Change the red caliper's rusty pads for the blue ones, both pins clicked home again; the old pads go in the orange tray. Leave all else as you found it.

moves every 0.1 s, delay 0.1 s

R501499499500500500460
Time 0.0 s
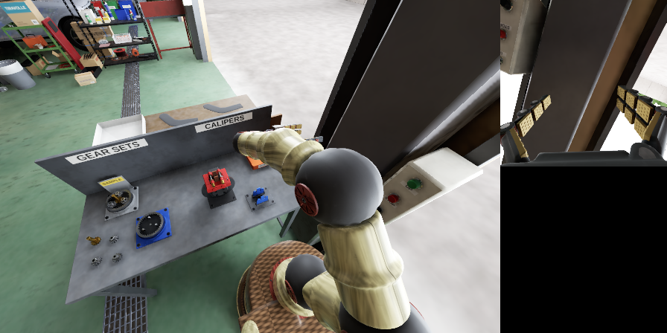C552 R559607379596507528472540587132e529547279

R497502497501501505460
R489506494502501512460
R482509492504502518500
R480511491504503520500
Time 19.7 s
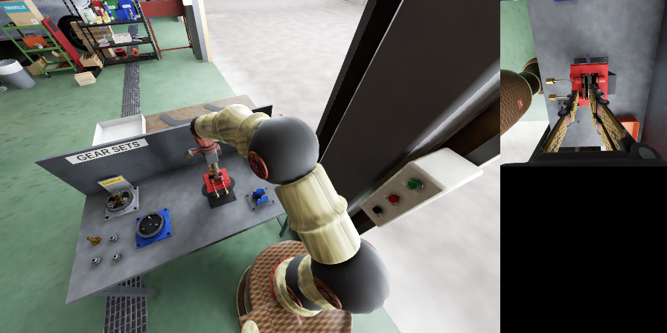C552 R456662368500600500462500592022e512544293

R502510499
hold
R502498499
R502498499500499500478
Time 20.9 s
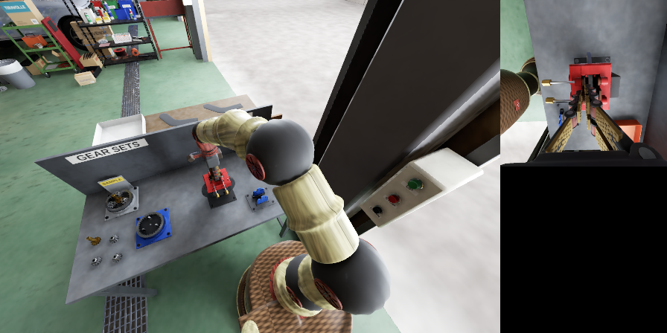C552 R456667368500600500461500592005e512547294

hold
hold
hold
R501488499
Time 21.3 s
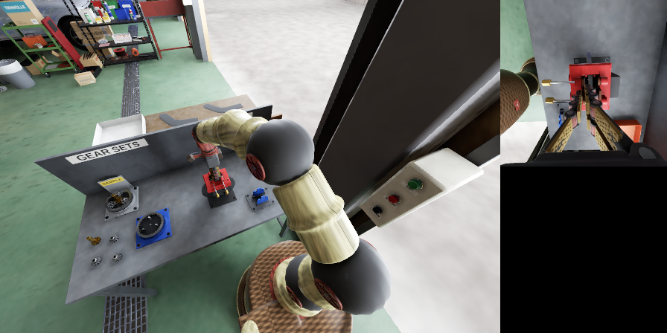C552 R456667368500600500461500592004e512547294

R501477499
R501468499e505495494
R502466499e505495494
R503458501e506493494
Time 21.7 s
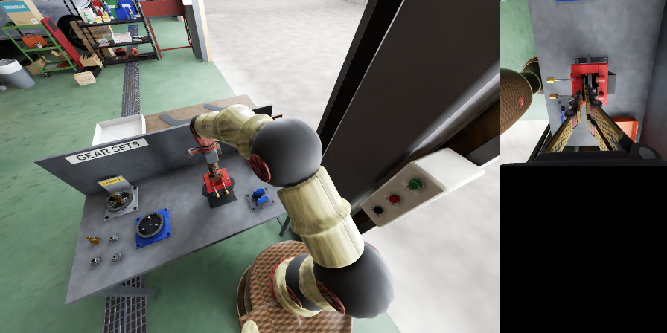C552 R456656367500600500461500592004e514544291

R505453505501500501500e506491495
R514460518502500502500
R526475531504499502500
R535490541507498504500
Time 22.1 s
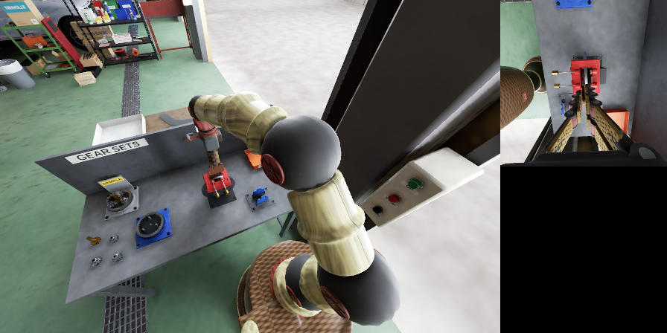C552 R460642373498600502461498592004e517541289

R536497545510497505500
R537500545511497506500
R536502544512496506500
R536508543512496506500
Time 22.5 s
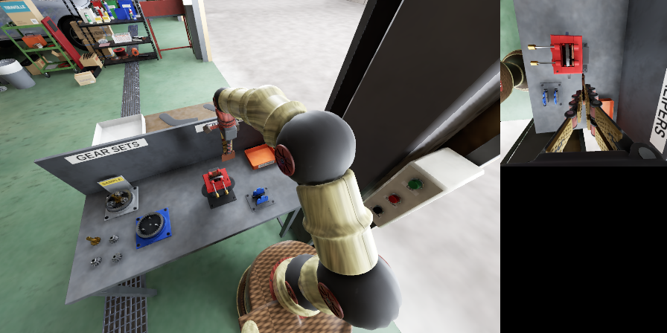C552 R474641391491599514458484589004e523541290

R535514542512497506500
R534521541512497506500
R532527539512497506500
R530532535512497506500
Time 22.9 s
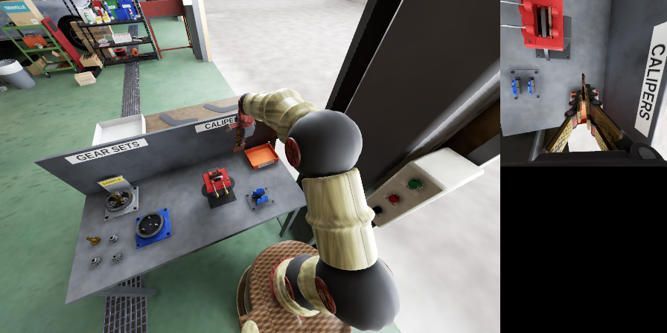C552 R487649408481594528455466583004e527543295

R528536532512497506500
R525540530512497506500
R524542528512497506500
R523543527512497505500
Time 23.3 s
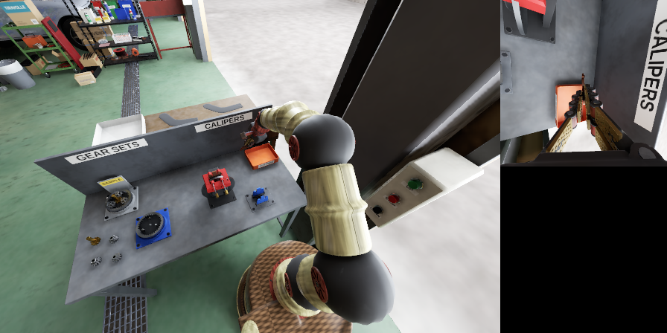C552 R497664422471587541455450574004e531550302

R523544527512497505500
R523544527512497506500
R522543525511497506500
R519535520509498505500
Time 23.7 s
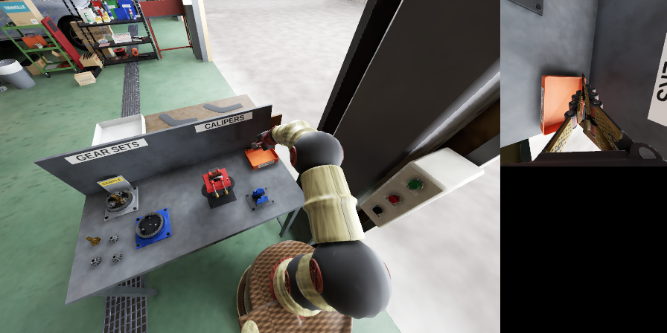C552 R506682433463577552456436564004e536567310

R513525514507498504500
R507513508505499502500
R503505502
hold
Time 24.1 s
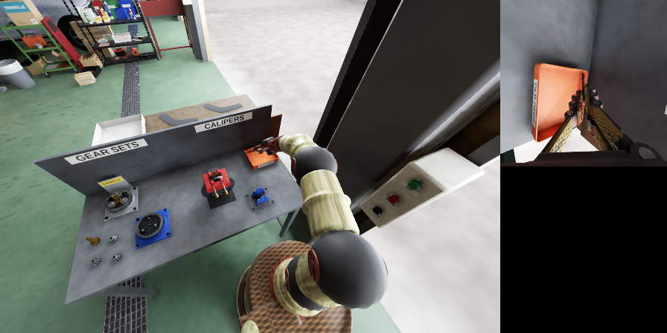C552 R511692439458571557458429557004e539582314

R499499498
hold
hold
hold
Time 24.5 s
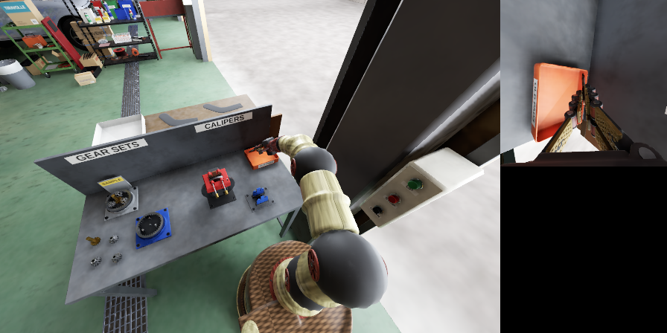C552 R511692439458571557458429557004e540583314

hold
R499497498
hold
R499498498
hold
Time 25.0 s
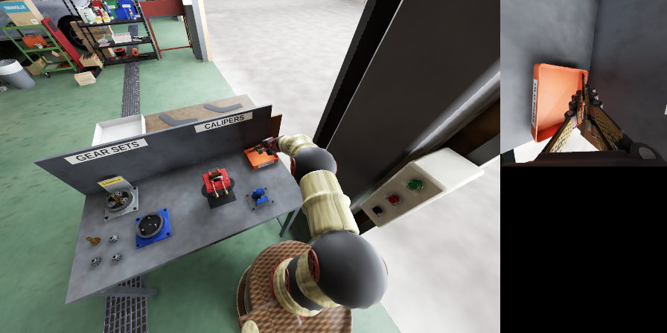C552 R511692439458571557458429557004e539583314

hold
hold
R502510499
R503524500
R503533499e501523515
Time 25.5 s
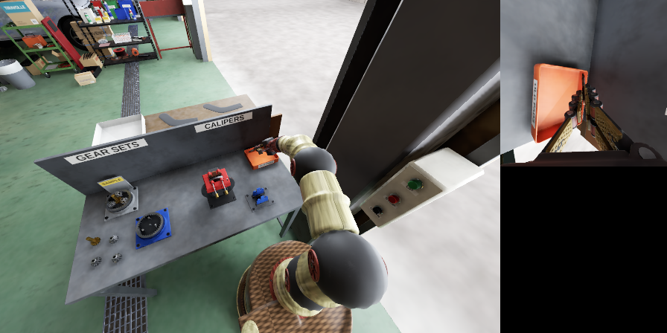C552 R511693439458571557458430557004e539583315

R502530500e501519516
R501524498e500514514
R500516498
R500505499
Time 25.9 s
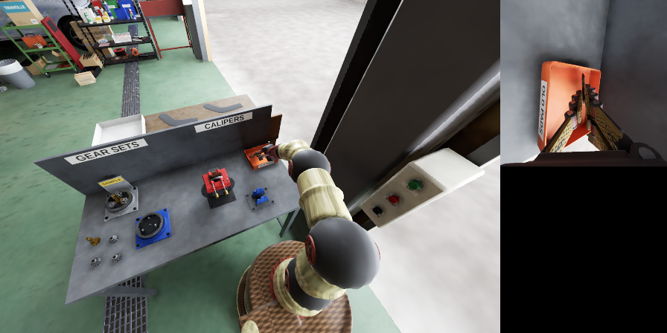C552 R512707439458571556458430557004e540591319

R500500498
hold
hold
R499498499501500500514
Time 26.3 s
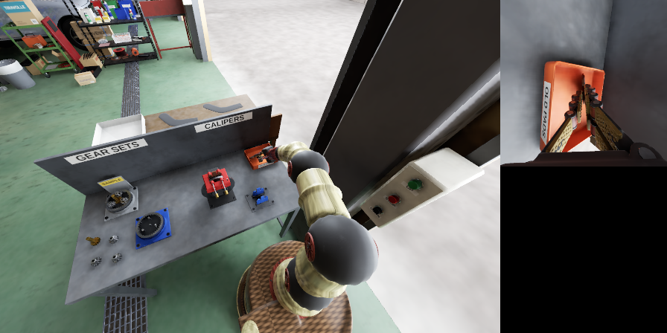C552 R512709439458571557458429557004e540592320

hold
R500498499
hold
hold
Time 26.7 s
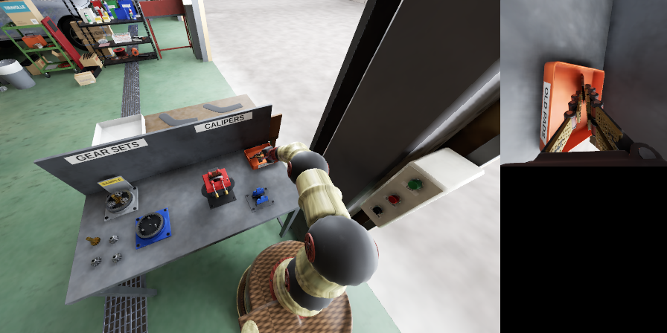C552 R512709439458571557458429557008e540592319

hold
hold
hold
R505490492
R509481483499500500500
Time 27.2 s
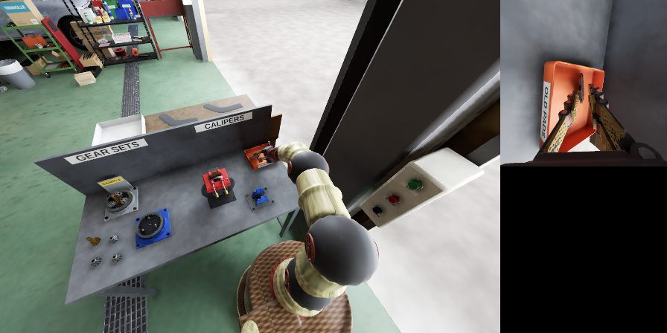C552 R512709439458570557458429557020e540592318

R509476471493502497503
R505479461487504493500
R499482455483505490500
R495486452481505490500
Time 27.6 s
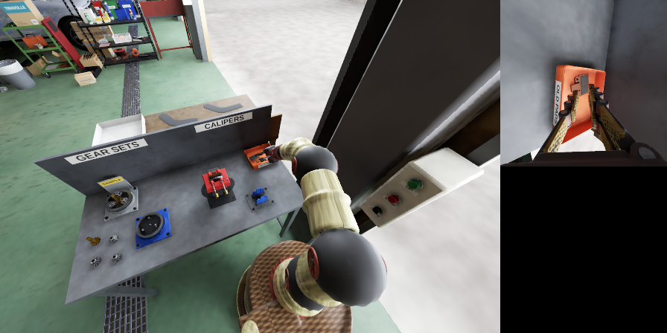C552 R515702430463577552457436563020e539580315

R494487450481505490500
R494488449481505490500
R494487448481505490500
R495487448481505489500
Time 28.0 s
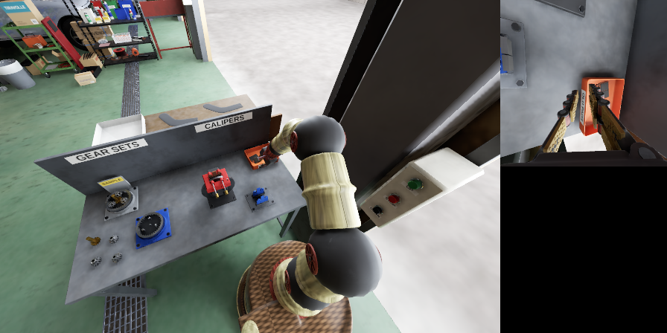C552 R513696408479593531455462581023e533553314

R495487448481505489500
R496487449481506489500
R496487449481506490500
R496489451482505490500
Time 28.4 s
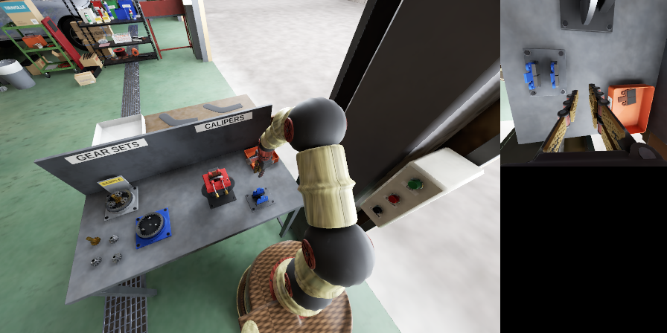C552 R511692390493599511458487590023e529547311

R497500463488503494500
R499512477
R500513488
R501507494499500500500
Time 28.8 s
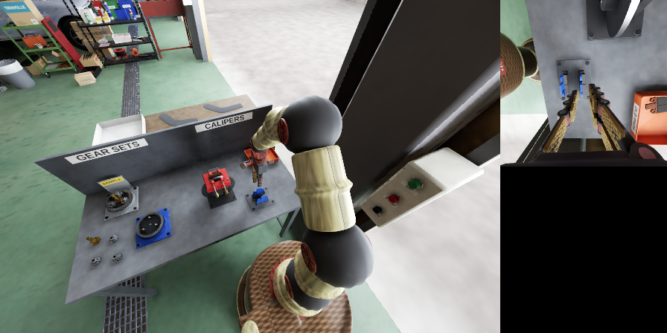C552 R509693375502600495462505592023e526546310

hold
hold
hold
hold
hold
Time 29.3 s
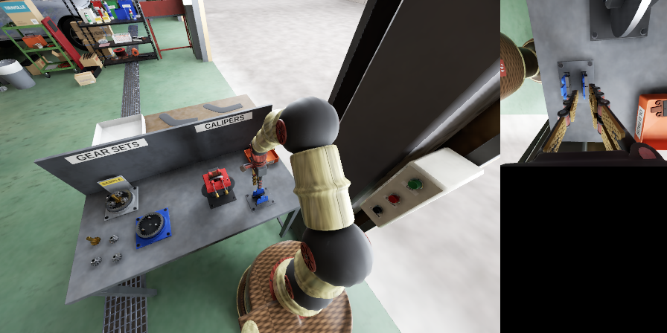C552 R509694374502600495462506592023e525547310

R501499500
R502499500
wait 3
R502509500501500500500
R504519500501499500500
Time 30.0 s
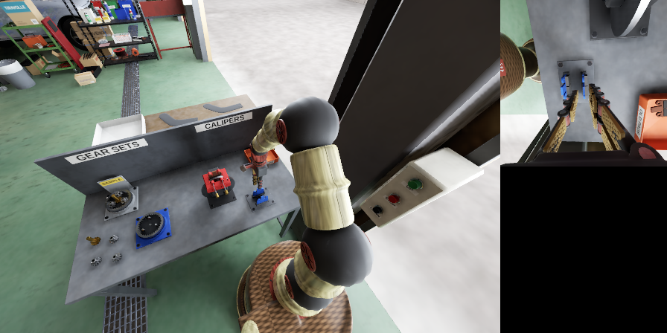C552 R509694374502600495462506592023e526547310

R504524499
R503519500
R502511498
hold
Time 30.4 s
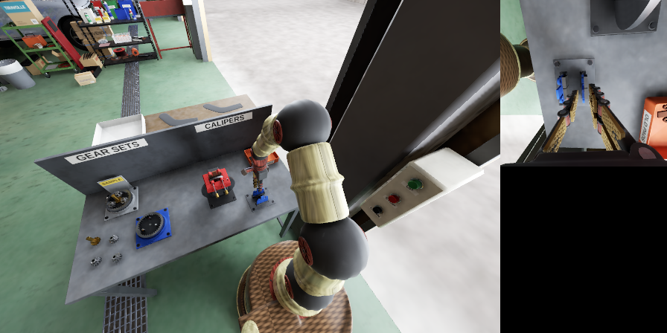C552 R510703374502600495461505592023e525551315

hold
R501498499501500500477
hold
hold
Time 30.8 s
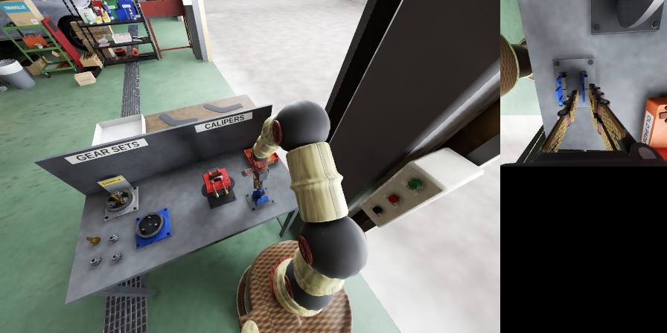C552 R511704374502600496461504592023e525551315

hold
hold
hold
hold
